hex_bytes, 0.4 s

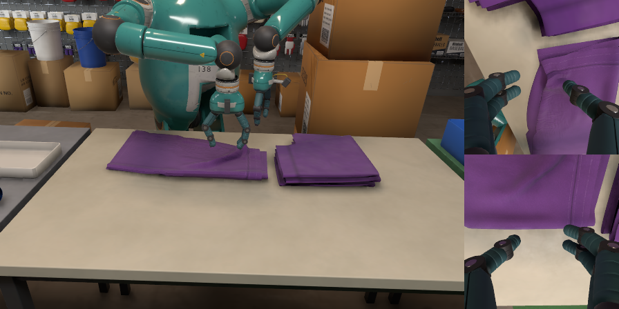R -5 418 894, 0 100 0, 100 0 3, 57, tips 0 -38 145, 12 37 147, -12 37 147. L 97 403 1056, -1 100 0, -27 0 -96, 57, tips 0 38 145, 12 -36 146, -12 -36 146. Base. Camera 533, 1 46 89, 100 -3 0

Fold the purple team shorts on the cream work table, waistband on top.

7E68B88327E77FE81B8AE8008008008008008008008008007DB7F582A7F37E94548B3800800800800800800800800800800800800
